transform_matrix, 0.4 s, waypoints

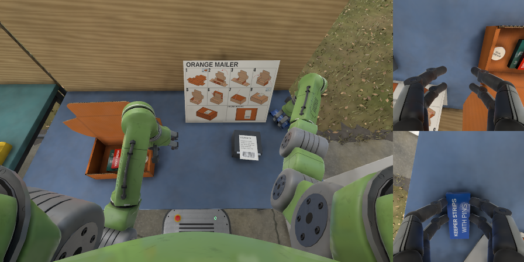R 572 -449 794, 0 0 -100, -42 91 0, 38, tips 18 -27 146, 18 27 146, -18 27 146, -18 -27 146. L 379 123 925, 21 -7 -97, -4 100 -8, 45, tips 19 31 146, 18 -30 147, -18 -31 147, -18 30 147. Base. Head 0 60. Camera 99 -1 1514, 50 0 -87, 0 -100 0
right matrix: -0.907 -0.422 0.000 0.572 -0.422 0.907 0.002 -0.449 -0.001 0.002 -1.000 0.794; gripper: 0.038; thumb: 0.018 -0.027 0.146; index: 0.018 0.027 0.146; middle: -0.018 0.027 0.146; ring: -0.018 -0.027 0.146
left matrix: -0.977 -0.036 0.211 0.379 -0.053 0.996 -0.074 0.123 -0.207 -0.084 -0.975 0.925; gripper: 0.045; thumb: 0.019 0.031 0.146; index: 0.018 -0.030 0.147; middle: -0.018 -0.031 0.147; ring: -0.018 0.030 0.147
base: 0.000 0.000 0.000
head: 0.000 1.048

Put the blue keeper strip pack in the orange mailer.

right matrix: -0.907 -0.422 0.000 0.565 -0.422 0.907 0.001 -0.447 -0.001 0.001 -1.000 0.820; gripper: 0.023; thumb: 0.018 -0.002 0.136; index: 0.018 -0.008 0.130; middle: -0.018 -0.008 0.130; ring: -0.018 0.009 0.130
left matrix: -0.977 -0.036 0.211 0.380 -0.053 0.996 -0.074 0.122 -0.207 -0.084 -0.975 0.925; middle: -0.018 -0.030 0.147; ring: -0.018 0.031 0.147
head: 0.002 1.047
